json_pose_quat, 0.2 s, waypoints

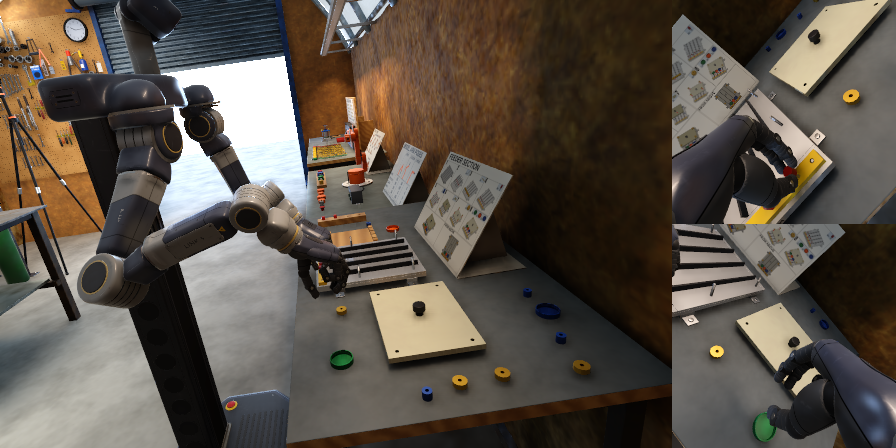R 400 -354 142, 1 0 -100, 94 34 1, 27, tips 15 25 124, 24 68 125, 6 68 125, -10 41 66, -21 39 59. L 385 -87 71, 3 2 -100, -97 26 -2, 6, tips 15 -34 124, 24 -54 125, 6 -55 126, -10 -43 56, -22 -42 51. Base. Camera 436 -1049 519, 1 94 -33, 99 -6 -14
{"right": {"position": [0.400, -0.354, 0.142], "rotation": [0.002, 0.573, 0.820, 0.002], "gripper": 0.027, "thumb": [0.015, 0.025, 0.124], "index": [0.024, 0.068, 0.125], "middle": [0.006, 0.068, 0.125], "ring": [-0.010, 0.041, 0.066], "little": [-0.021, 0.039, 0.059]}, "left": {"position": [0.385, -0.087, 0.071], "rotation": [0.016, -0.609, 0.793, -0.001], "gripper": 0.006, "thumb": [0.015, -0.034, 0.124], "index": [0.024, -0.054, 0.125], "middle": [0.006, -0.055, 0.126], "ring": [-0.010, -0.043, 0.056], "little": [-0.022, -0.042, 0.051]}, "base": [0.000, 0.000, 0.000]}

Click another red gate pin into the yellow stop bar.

{"right": {"position": [0.401, -0.354, 0.142], "gripper": 0.029, "thumb": [0.015, 0.024, 0.124], "little": [-0.021, 0.040, 0.059]}, "left": {"position": [0.385, -0.087, 0.062], "rotation": [0.013, -0.609, 0.793, 0.000], "gripper": 0.000, "thumb": [0.014, -0.045, 0.121], "index": [0.023, -0.051, 0.124], "middle": [0.005, -0.050, 0.124], "little": [-0.021, -0.041, 0.051]}, "base": [-0.001, 0.000, 0.000]}
